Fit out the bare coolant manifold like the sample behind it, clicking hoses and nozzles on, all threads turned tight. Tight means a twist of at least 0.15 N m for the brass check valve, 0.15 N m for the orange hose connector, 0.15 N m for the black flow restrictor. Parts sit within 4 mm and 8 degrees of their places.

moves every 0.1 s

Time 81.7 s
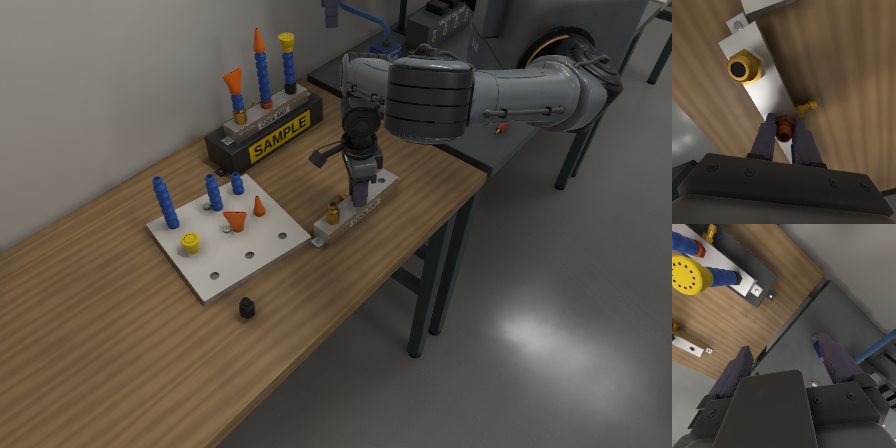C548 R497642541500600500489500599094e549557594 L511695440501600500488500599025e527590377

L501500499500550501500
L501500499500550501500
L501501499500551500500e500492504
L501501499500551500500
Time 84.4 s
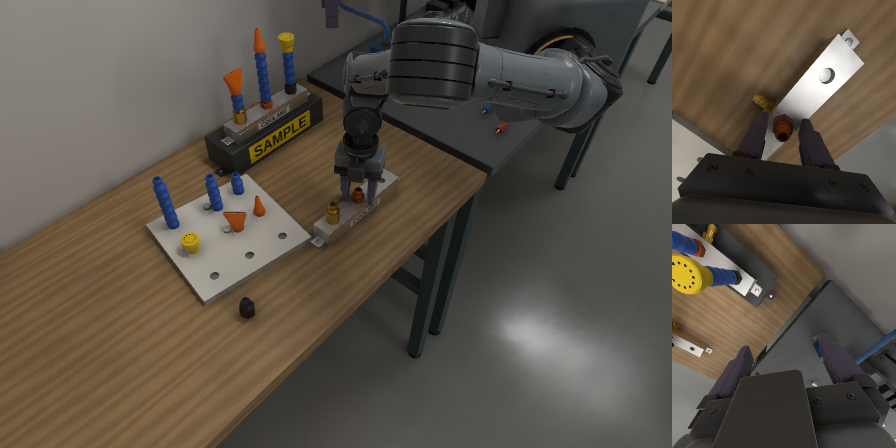C548 R497643540500600500489500599094e549557594 L511695440500600500597500476044e528582382

L499488500
L499480499500498500500
L497475496500495500500
L490474487500487500500
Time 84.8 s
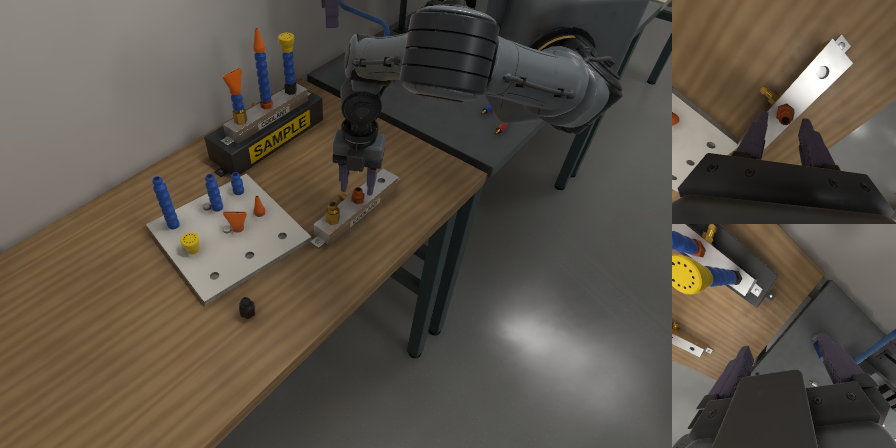C548 R497643541500600500489500599094e549557594 L510685439499600500598501482044e532577380

L479478474500473500500e518492482
L470483463500461500500e516502478
L466489458500456500500e511516474
L465494457500454499500
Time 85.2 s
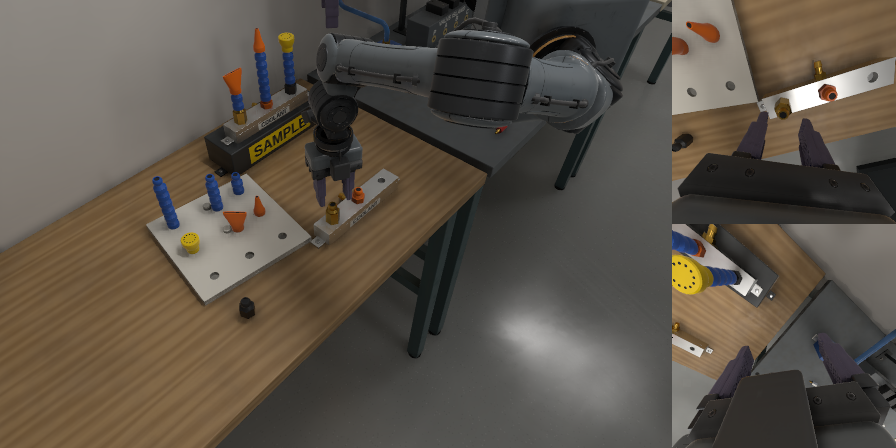C548 R497643540500600500489500599094e549557594 L497679422500600500591500541044e539579370

L465497456500453499500
L465499456499453500500
L465501455499453501500
L465503456499453501500
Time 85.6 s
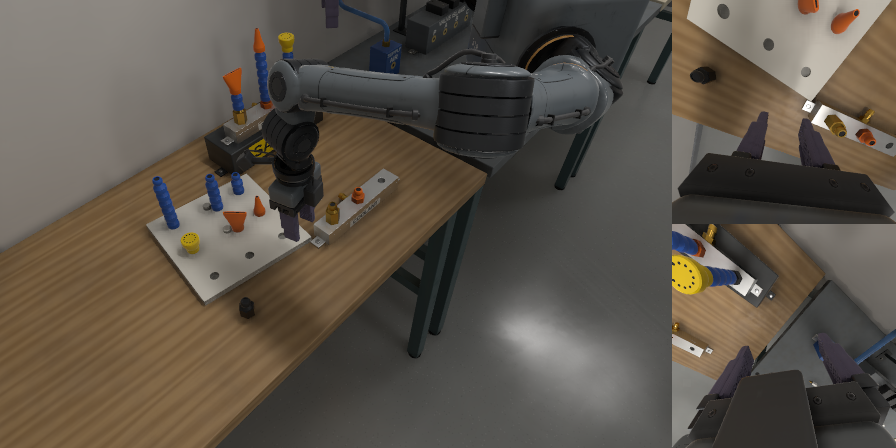C548 R497643540500600500489500599094e549557594 L481678402500600500539500592044e540585365

L465505456499453500500e493510502
L465507457500454500500
L465509458500455501500
L469512462499459501500
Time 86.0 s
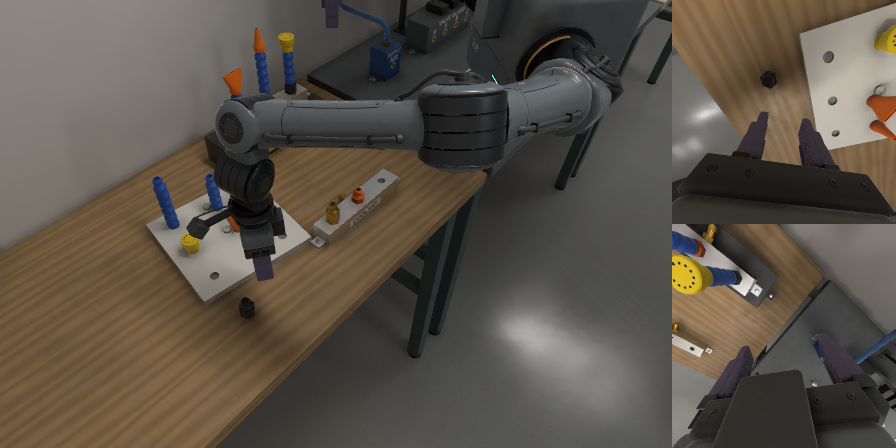C548 R497643540500600500489500599094e549557594 L465682383500600501470499595044e535591366

L474514470499467500500
L481515479499477500500
L490513489499488501500
L496510495499495501500
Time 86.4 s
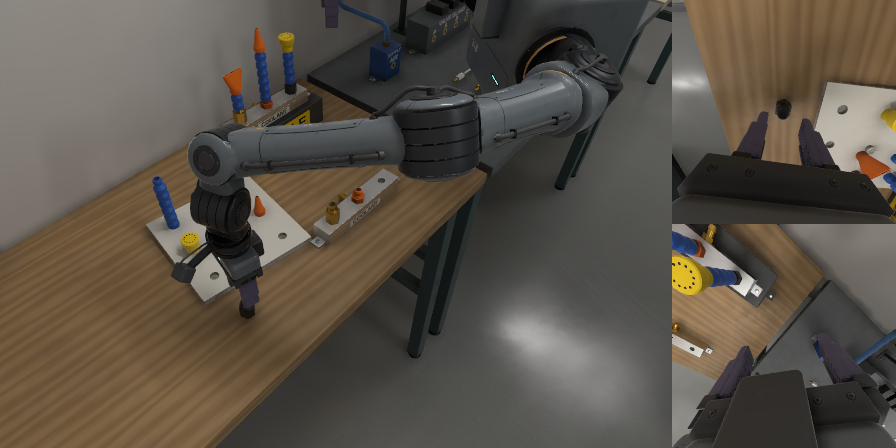C548 R497643541500600500489500599094e549557594 L459688375500600500442500582044e530598370

L498505498
L498502500500500500500
hold
hold
hold
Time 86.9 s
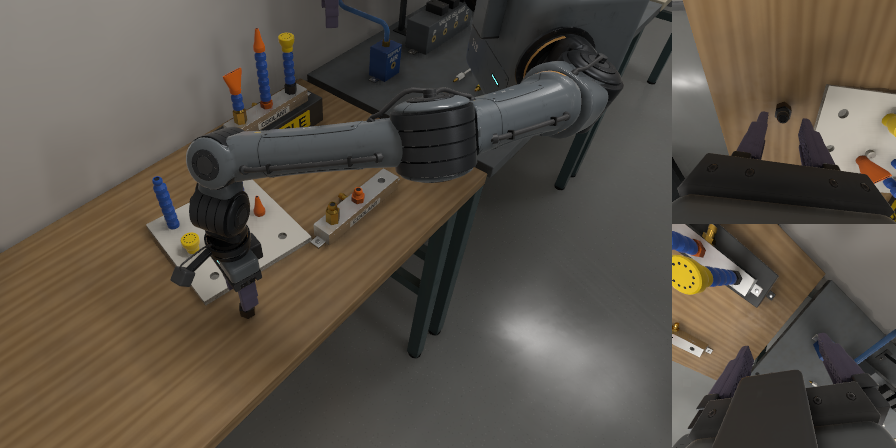C548 R497643540500600500489500599094e549557594 L458689375500600500442500581044e529599370

L500508500
L500516500
L501522500
L501523500500499501500
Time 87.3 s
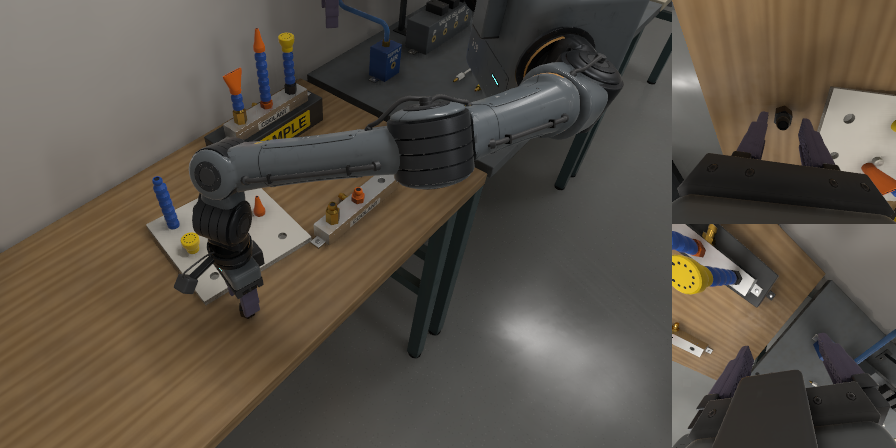C548 R497643540500600500489500599094e549557594 L458695375501600500442500581044e528602370

L500520500
L500514500
hold
L500502500
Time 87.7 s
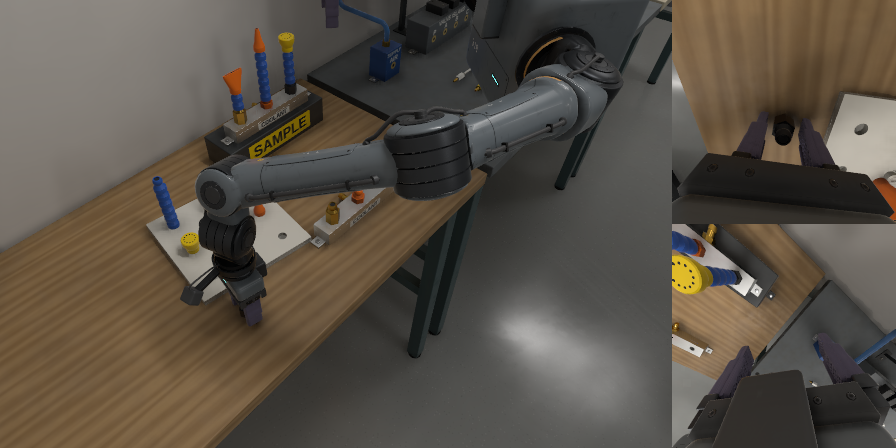C548 R497643541500600500489500599094e549557594 L458701375500600500441500581044e528605370

L500500500500500500470
hold
L500500500
hold
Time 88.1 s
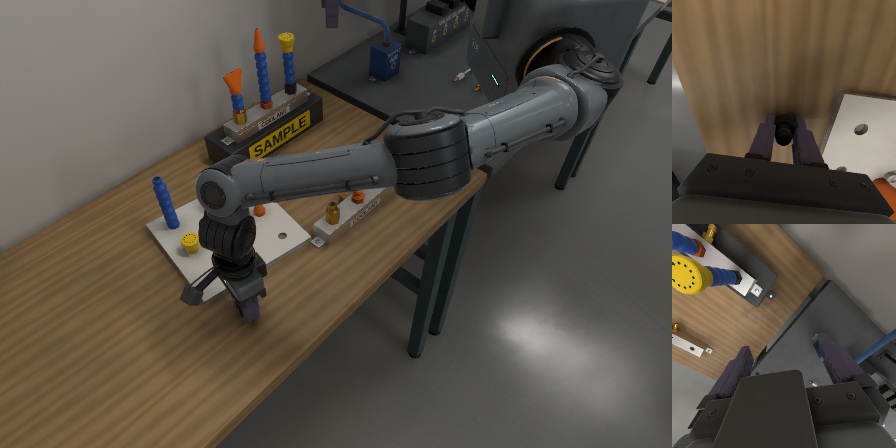C548 R497643540500600500489500599094e549557594 L458701375500600500441500581026e528605370

hold
hold
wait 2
L500493500
L501485501
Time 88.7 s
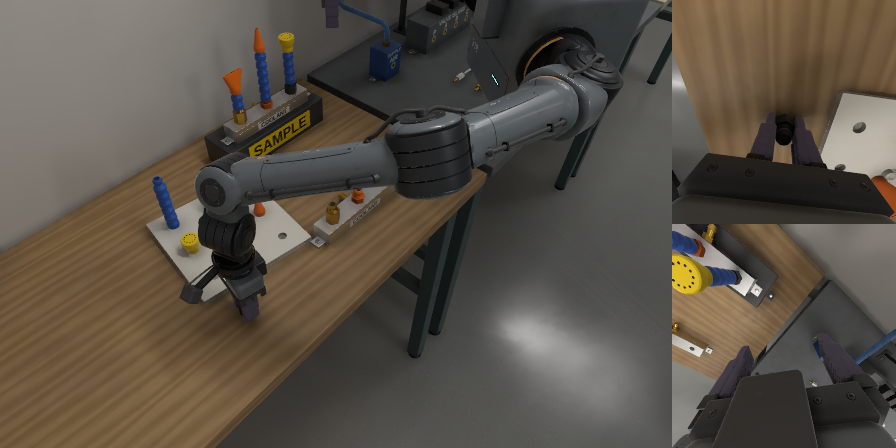C548 R497643541500600500489500599094e549557594 L458699375500600500441500581025e528605369

L506477507500496500500e506483497
L512471515500490500500
L522471527500483500500
L531474537500477499500
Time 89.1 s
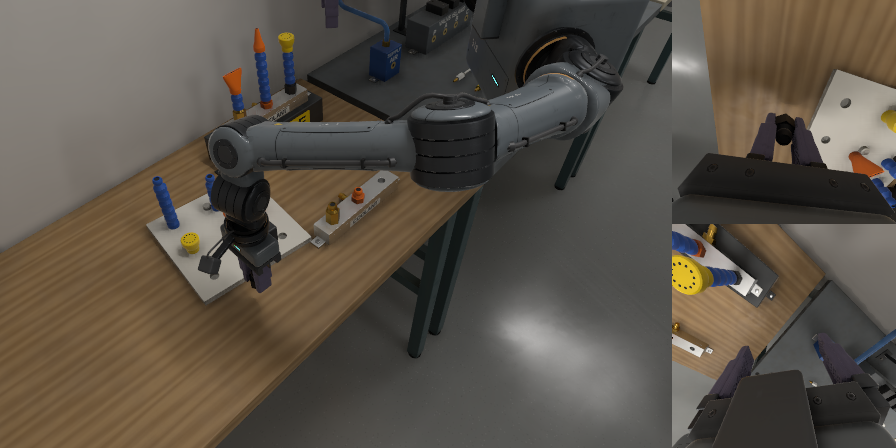C548 R497643540500600500489500599094e549557594 L466687384499600500426500568025e534598365

L535478543500473499500e515485490
L536482546501471500500e513483494
L537486547501470500500e510482498
L539489546501470499500e505485502
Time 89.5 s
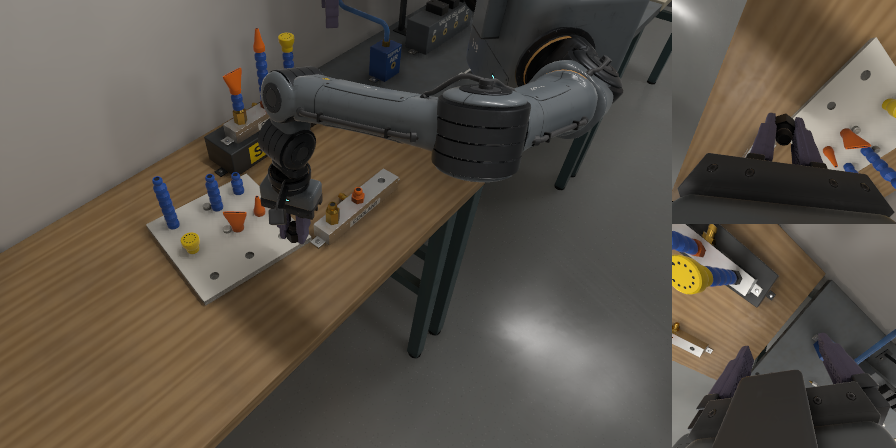C548 R497643540500600500489500599094e549557594 L482679404498600499404499529025e540591362

L539492547501470499500e501484507
L539494548501470499500e497488509
L538496548501470499500e493490513
L538498549501470499500e490486519
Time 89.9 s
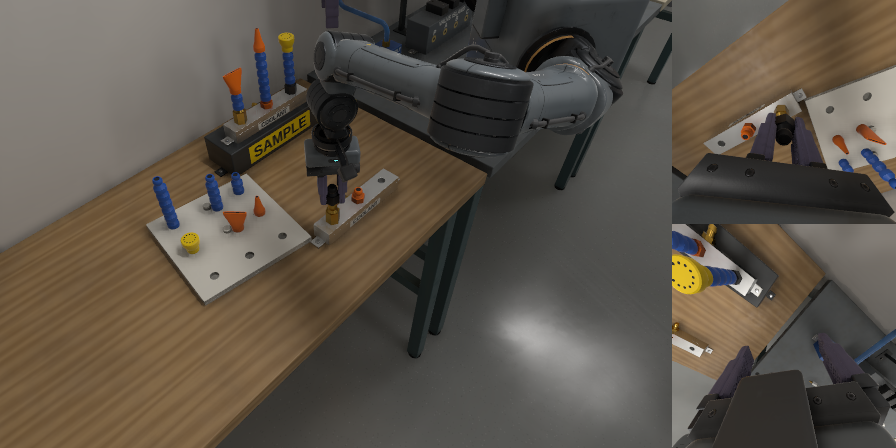C548 R497643540500600500489500599094e549557594 L500677425499600499401499483025e539585366

L539501549501470499500e486489522
L539504548500470499500e481496525
L537508546500471499500e477501529
L534512543501473499500e476504531
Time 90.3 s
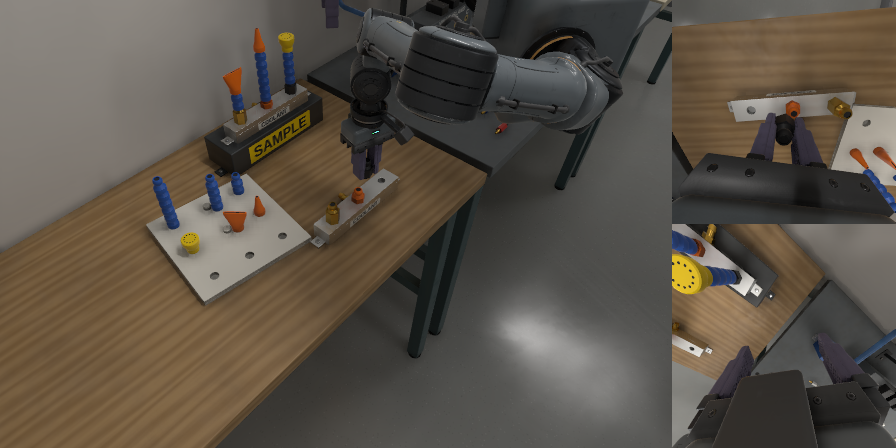C548 R497643540500600500489500599094e549557594 L516679445499600499419499442025e531582377

L528516536501478500500
L521519526501484500500
L512517515501491499500
L505512506
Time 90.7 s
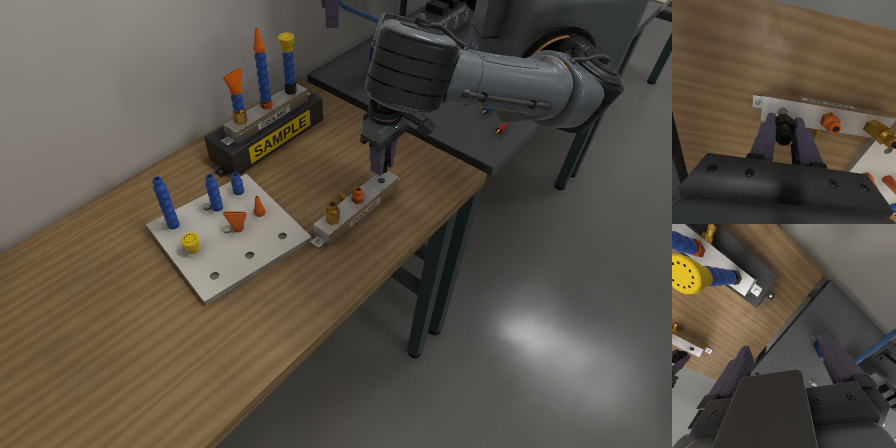C548 R497643541500600500489500599094e549557594 L524686455500600499432500426025e523586388

L501507502500499500500
L500504500500499500500
L500501500
hold
hold
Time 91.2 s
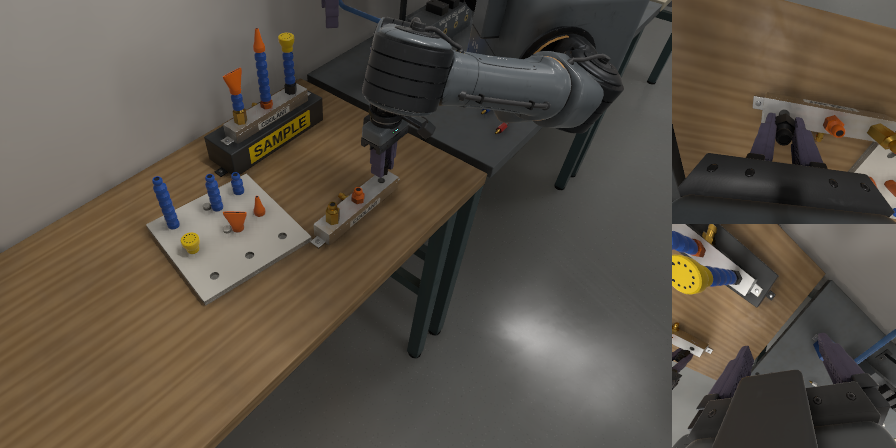C548 R497643540500600500489500599094e549557594 L525688455500600500433500426025e522587389

hold
hold
L500506500
L500511500
L500511500
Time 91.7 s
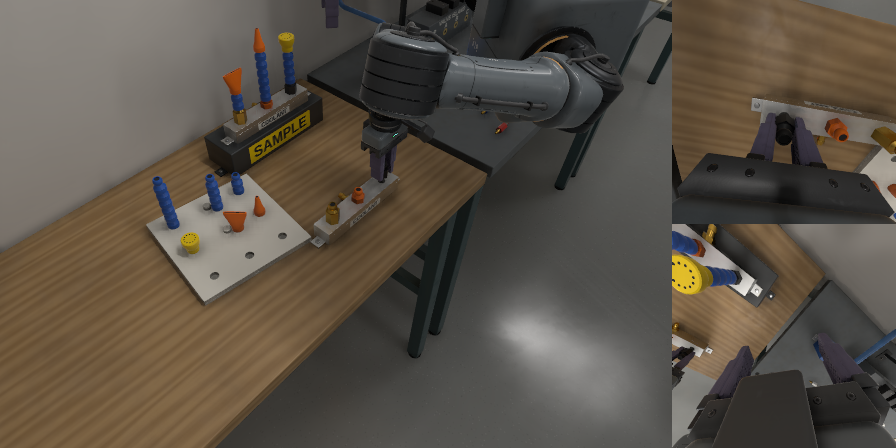C548 R497643541500600500489500599094e549557594 L525691455500600499433500426025e521589389

L500509500
L500507499
L500505500
L500503500
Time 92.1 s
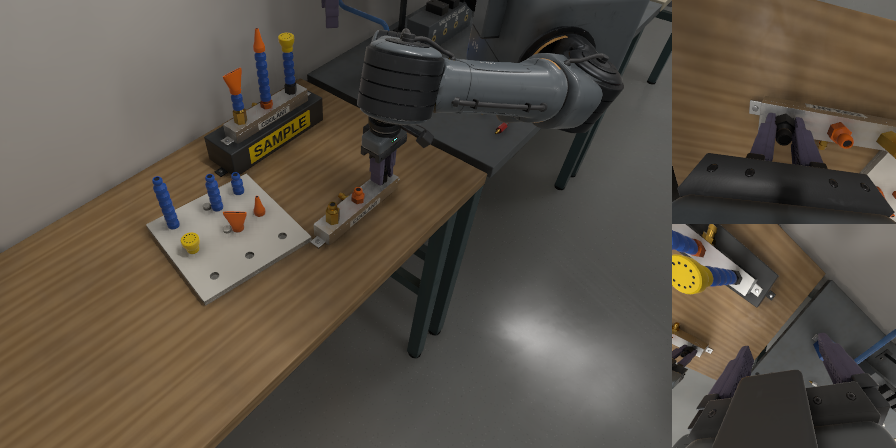C548 R497643540500600500489500599094e549557594 L525693455500600500433500426025e520591389

L500502500
hold
hold
L500502500500522500500e501495502
L500502500500545500500
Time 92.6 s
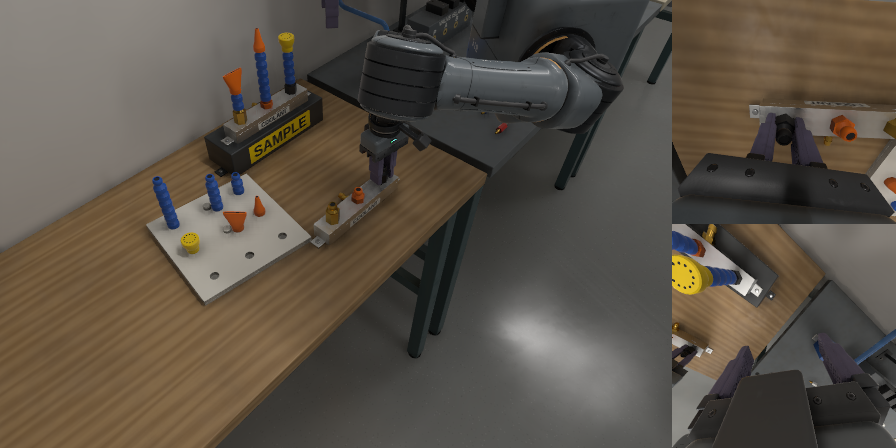C548 R497643540500600500489500599094e549557594 L525693455500600500417500444025e520590390

L500502500500552500500
L500502500500552500500e500494504
L500502500500552500500
L500502500500553500500
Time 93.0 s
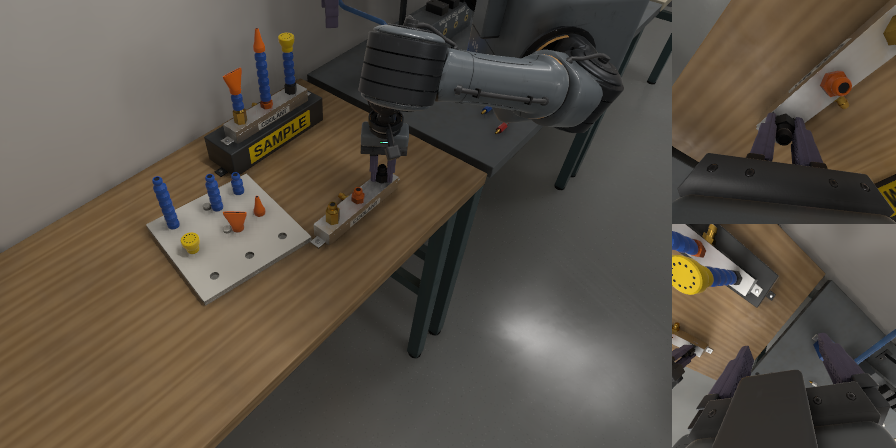C548 R497643540500600500489500599094e549557594 L525693455500600499402500520025e521588391

L500502500500553500500e501493504
L500502500500550500500
L500502500500538500500
L500502500500525500500
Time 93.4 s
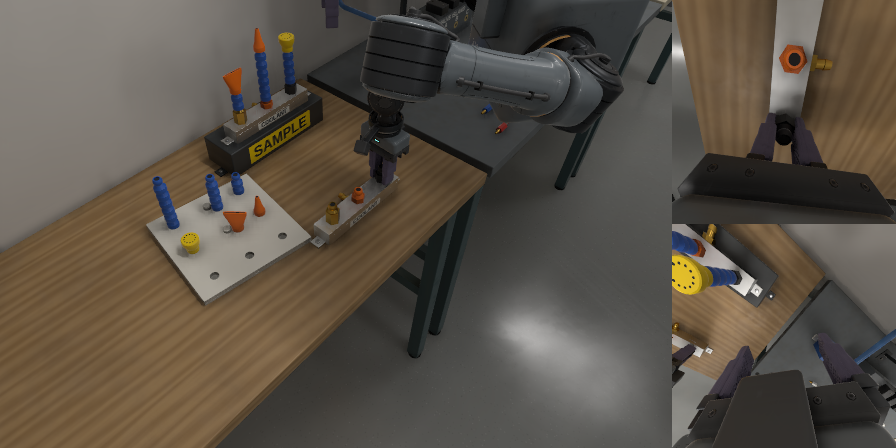C548 R497643540500600500489500599094e549557594 L525693455500600499434500575025e521585392

L500502500500519500500
L500502500500518500500
L500502500500518500500e501496503
L500502500500520500500
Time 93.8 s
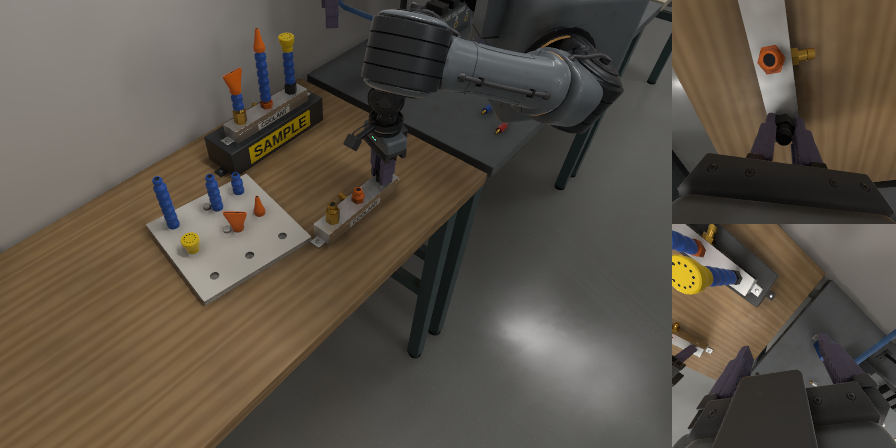C548 R497643540500600500489500599094e549557594 L525693455500600500457500590025e522584393

L500502500500532500500
L500502500500546500500
L500502500500551500500e501493505
L500501500500552500500
